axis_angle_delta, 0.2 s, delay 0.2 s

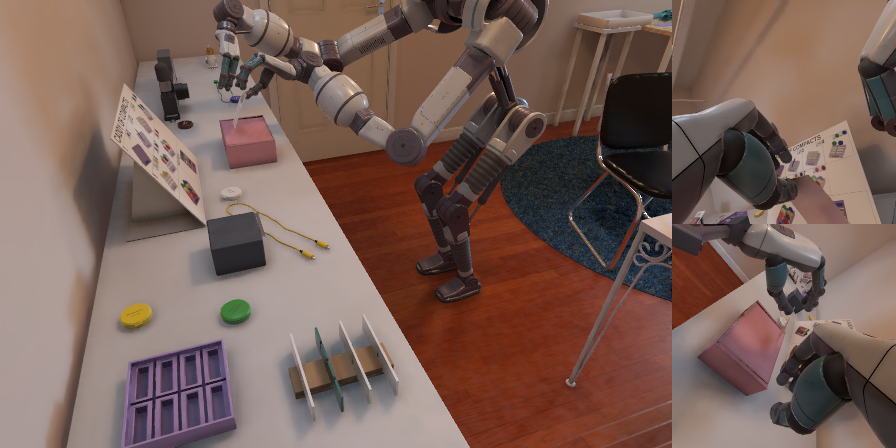R 895 -177 1001, 34 8 -94, 1 100 8, 26, tips 22 34 154, 30 81 155, 6 81 154. L 846 8 1034, 78 36 -52, -40 -35 -85, 24, tips 21 -33 154, 30 -78 155, 6 -78 154. Base. Camera 973 1411 1448, -23 -79 -56, -96 30 -2

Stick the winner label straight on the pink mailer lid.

right position: 0.0 0.0 0.0; gripper: 2.6; thumb: 0.0 0.0 0.0; index: 0.0 -0.1 0.0; middle: 0.0 -0.1 0.0
left position: -0.1 0.0 -1.6; rotation: -0.03 -1.00 0.09 5.8; gripper: 2.1; thumb: 0.0 -0.3 0.0; index: 0.0 0.0 0.0; middle: 0.0 0.0 0.0
base: 0.0 0.0 0.0
